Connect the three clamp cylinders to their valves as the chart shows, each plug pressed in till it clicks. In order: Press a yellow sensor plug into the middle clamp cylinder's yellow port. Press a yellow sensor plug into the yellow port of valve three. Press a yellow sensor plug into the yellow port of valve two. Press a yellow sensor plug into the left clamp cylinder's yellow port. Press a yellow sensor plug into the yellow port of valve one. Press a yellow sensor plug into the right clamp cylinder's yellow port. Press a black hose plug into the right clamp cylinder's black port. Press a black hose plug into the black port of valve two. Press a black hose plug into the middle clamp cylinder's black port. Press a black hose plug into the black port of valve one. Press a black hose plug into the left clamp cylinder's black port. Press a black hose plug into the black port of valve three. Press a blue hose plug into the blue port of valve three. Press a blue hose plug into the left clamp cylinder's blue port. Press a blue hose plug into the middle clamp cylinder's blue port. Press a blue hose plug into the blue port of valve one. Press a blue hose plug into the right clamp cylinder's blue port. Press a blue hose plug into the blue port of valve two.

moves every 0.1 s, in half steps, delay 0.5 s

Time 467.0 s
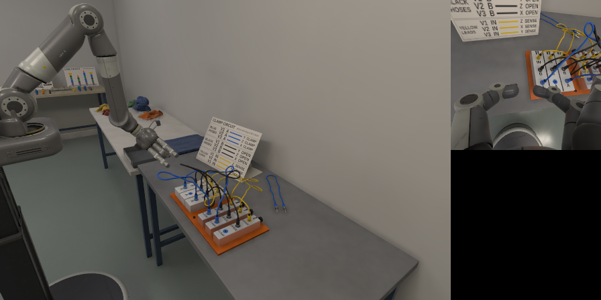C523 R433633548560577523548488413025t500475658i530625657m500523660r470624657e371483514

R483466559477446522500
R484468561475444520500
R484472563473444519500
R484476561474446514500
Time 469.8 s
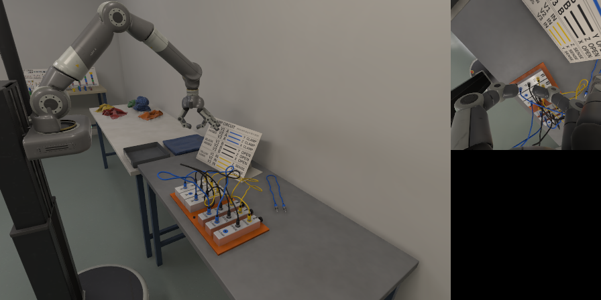C523 R476610569501600500599499488024t500475658i530625657m500522660r470624657e412485522

B559496432
B554496437
B548497444
B541498454
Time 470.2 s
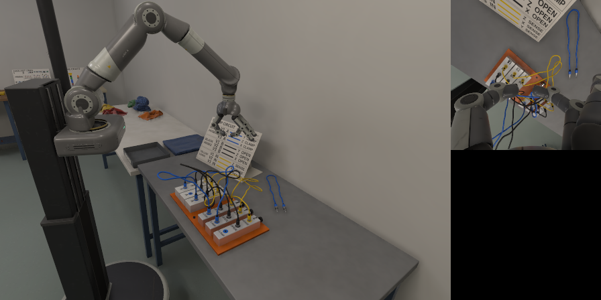C523 R515610545501600500595499468024t500475658i530625657m500522660r470624657e439485514

R496498503 B533498463
B525499472
R496498503 B515499484
R497504505 B506499493
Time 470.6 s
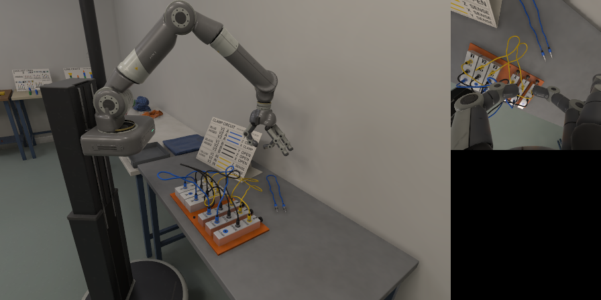C523 R552610509500600500584500446024t500475658i530625657m500522660r470624657e473485495

R497502505
hold
hold
hold
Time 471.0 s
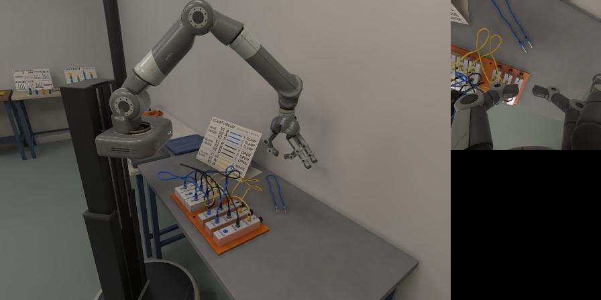C523 R566610491500600500578500438024t500475658i530625657m500522660r470624657e484485487

hold
hold
hold
hold
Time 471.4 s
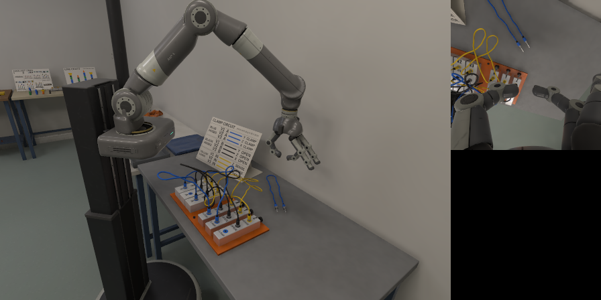C523 R566610491501600500578499438024t500475658i530625657m500522660r470624657e485485487

R504512512500492500500
R508532527500482500500
R515554542500474502500
R521572555500466500500
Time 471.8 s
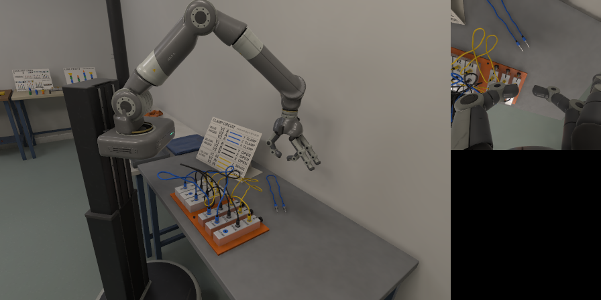C523 R566610490501600500578499437024t500475658i530625657m500522660r470624657e485485487

R523588567500458498500
R522598571500452498500
R516608562500452498500
R512614547499456496500
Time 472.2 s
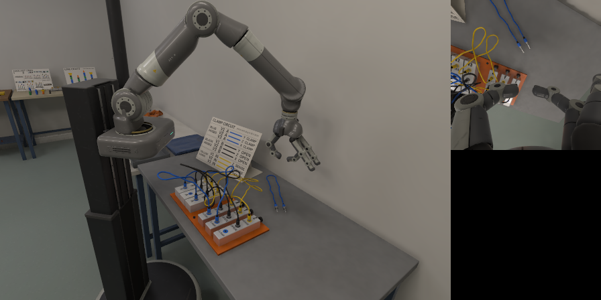C523 R567615494500600500583500445024t500475658i530625657m500522660r470624657e489489488

R502610524500464498500
R495598507500472500500
R495584497502480500500
R497568494502486498500
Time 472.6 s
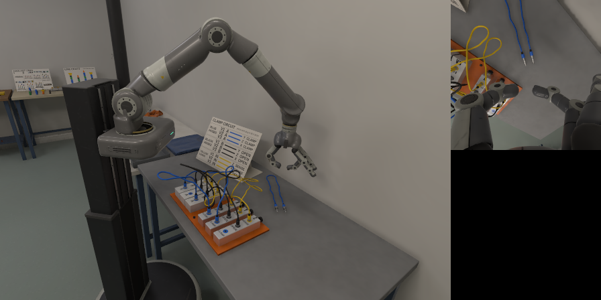C523 R572632507500600500595500470024t500475658i530625657m500522660r470624657e498499492

R495550497502492498500
R498534500500494498500
R500518500
hold
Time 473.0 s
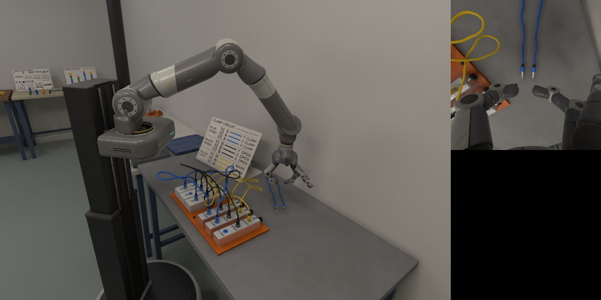C523 R573656513499600499600501498024t500475658i530625657m500522660r470624657e507516494

hold
hold
hold
hold
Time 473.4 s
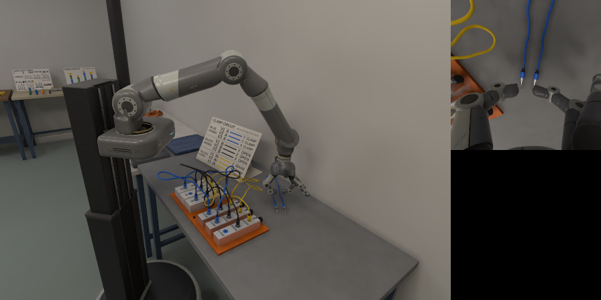C523 R572668512500600500600500506024t500475658i530625657m500522660r470624657e511524494

hold
R497516505502500500500
R494532511502498498500
R490544516
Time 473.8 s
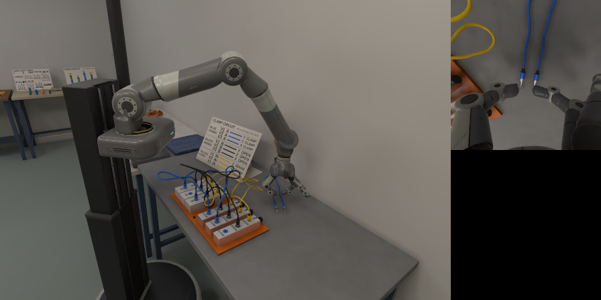C523 R572669512500600500600500507024t500475658i530625657m500522660r470624657e511524494

R490548516501498496500
R494548511
R495544505
R498532502
R498522502
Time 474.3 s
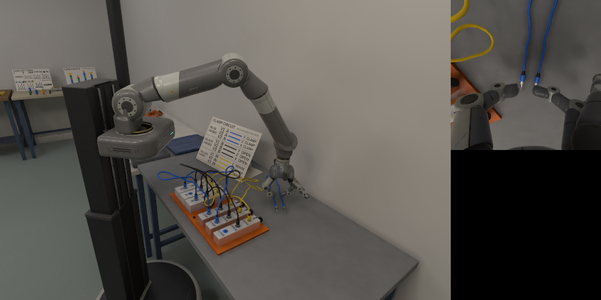C523 R572672514501600500600499507024t500475658i530625657m500522660r470624657e511526494

R500510502
R500504500
hold
hold
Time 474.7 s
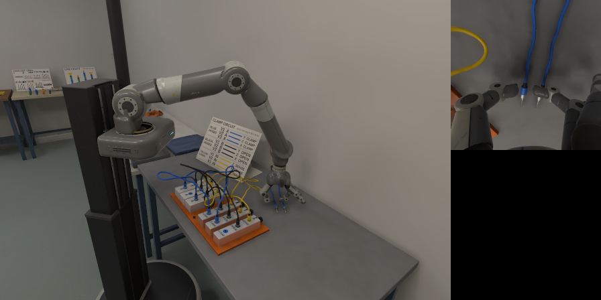C523 R570682516502600501600498508024t500475658i530625657m500522660r470624657e513533496

hold
hold
hold
Rt500505500m500495500
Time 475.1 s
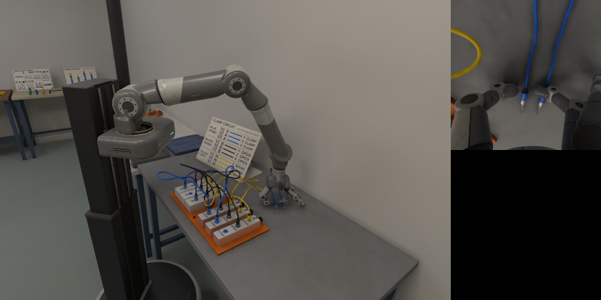C523 R570686516503600501600497508024t500475658i530625657m500522660r470624657e514536497

R502498500
Rm500495500
Rt500504500m500495500
Rt500503500m500495500
Rt500503500m500495500
Rt500504500m500495500
Rt500504500m500495500
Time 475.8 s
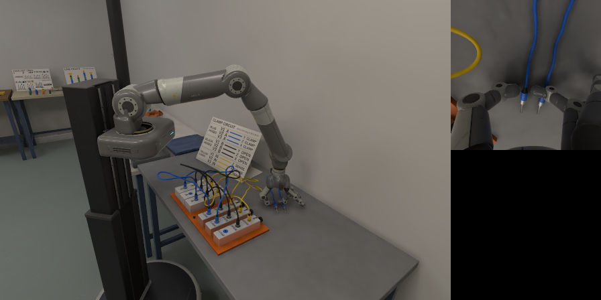C523 R570685516503600501600497508016t500479658i530625657m500518660r470624657e514536497

R500500500t500504500m500495500
Rt500505500m500496500
Rt500502498i500499501m500496498
R500498500t500508494i500494505m500487491r500495504
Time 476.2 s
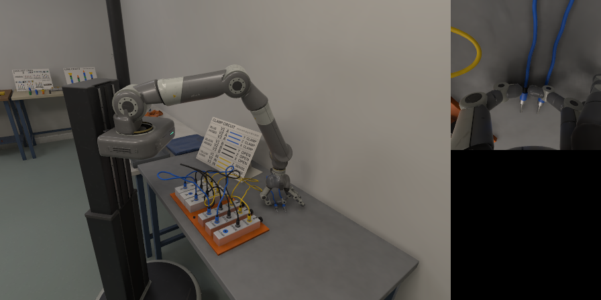C523 R570685516503600501600497508008t500482658i530625657m500513660r470624657e514536497

R500488500t500513490i500493506m500478484r500493506
R500476500t500515489i500493506m500476482r500493506
R500462500t500516490i500492506m500476483r500492506
R498452500i500492506r500492506
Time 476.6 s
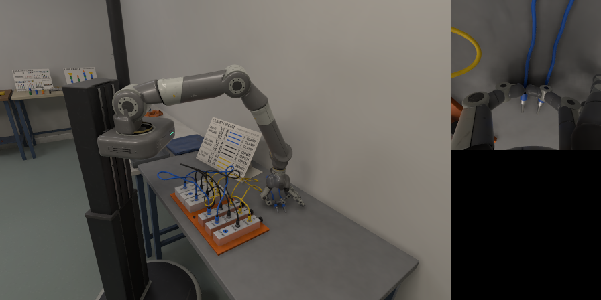C523 R570685516503600501600497508001t500485659i530625657m500510661r470624657e514536497

R500446500i500492506r500492506
R500450500i500492505m500475483r500492505
R500460498t500516490i500492505r500492505
R500470498i500493504m500475482r500492505
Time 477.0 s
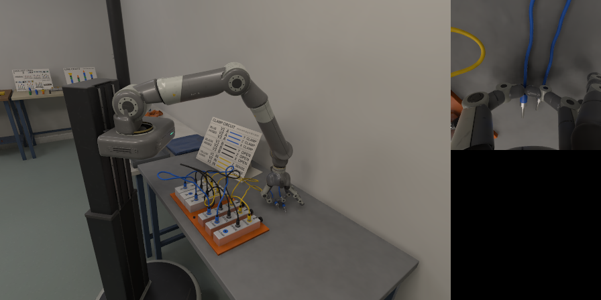C523 R570682516503600501600497508000t500486657i530618663m500508659r470618663e513534497

R500484500i500492504m500474482r500492504
hold
R500500500t500517489i500494503r500496502
Ri500495502m500474481r500495502
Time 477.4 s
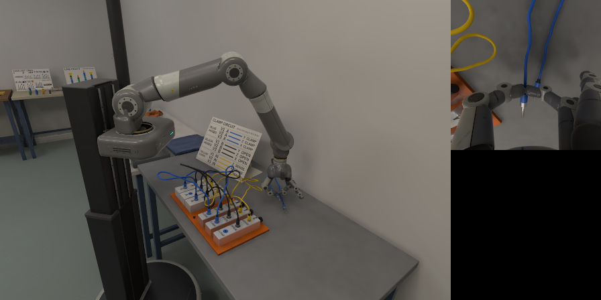C523 R570671517503600501600497508000t500486658i530608670m500508660r470608670e511525496

hold
R500494500502510500500e499494492
R502486500504522497500
R502478498506534497500
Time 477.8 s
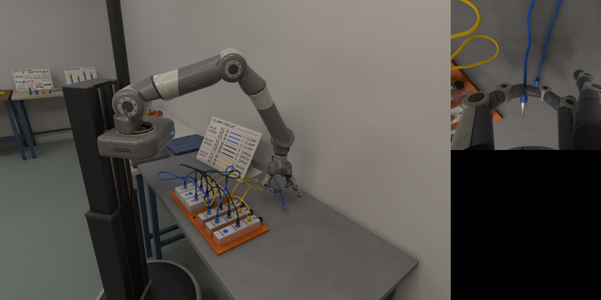C523 R570668516503600501600497508000t500486658i530600674m500508661r470599674e510522496

R502472498508544497500
R503466495509554494500
R506462497511562494500
R506460497515564492500
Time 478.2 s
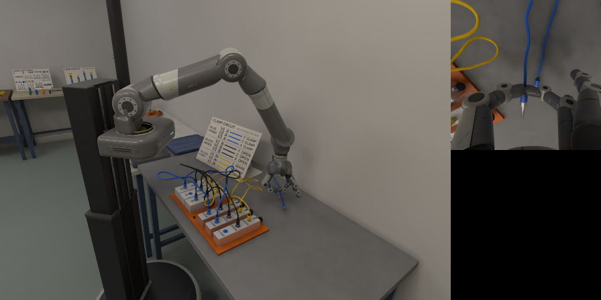C523 R570667517503600502600497503000t500486658i530595676m500508661r470595676e510521495

R506460497515562490500
R506460497516562487500
R504460499518562485500
R504456497521560480500
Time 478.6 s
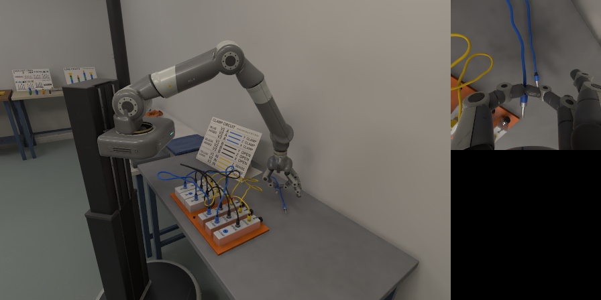C523 R571660516508599506594494466000t500486658i530595676m500508661r470595676e507515495

R503454491521556476500
R496454478518550471500
R490456465515544467500
R481466446509530466500
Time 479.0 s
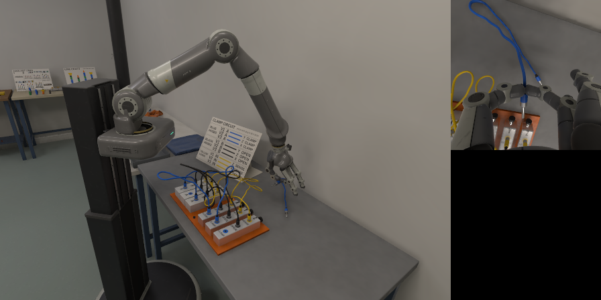C523 R573652516521597510566494425000t500486658i530595676m500508661r470595676e502506496

R472478429501516465500e485484448
R469486422498504464500e493498432
R468490424500494464500e500512415
R467492422502488463500e502524400
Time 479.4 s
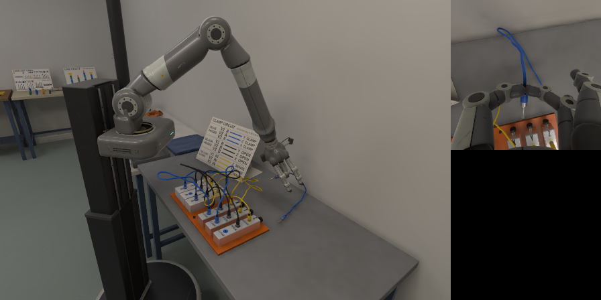C523 R573640511547588510525498403000t500486658i530595676m500508661r470595676e493494492

R467492420506484463500e501538382
R467492422512482462500e494552363
R465492423516480461500e485564357
R459492420518478461500e472574355
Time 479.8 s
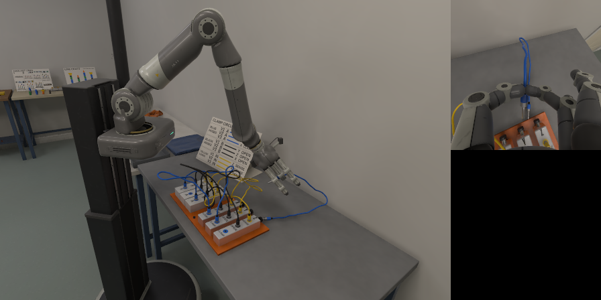C523 R567636495569572507518492402000t500486658i530595676m500508661r470595676e491492478

R448496419520476462500e461582356
R428510420521476466500e452590366
R407524426520474471500e449594383
R394532434517474477500
